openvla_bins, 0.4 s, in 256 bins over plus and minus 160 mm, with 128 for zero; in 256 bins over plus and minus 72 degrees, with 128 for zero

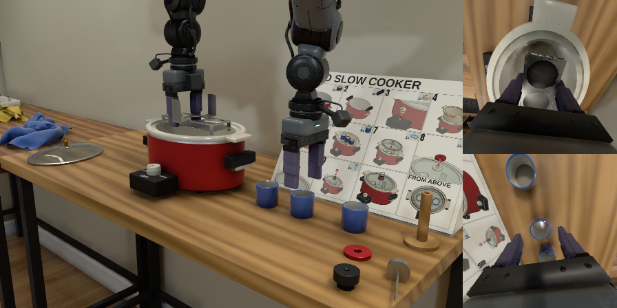R 143 45 922, 0 96 26, -68 19 -71, 71. L -115 -86 1148, 0 96 27, 68 -20 71, 62. Base. Camera 369, 0 -96 -26

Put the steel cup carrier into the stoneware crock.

128 151 133 128 128 128 192 127 155 136 128 128 128 135 128 128 128
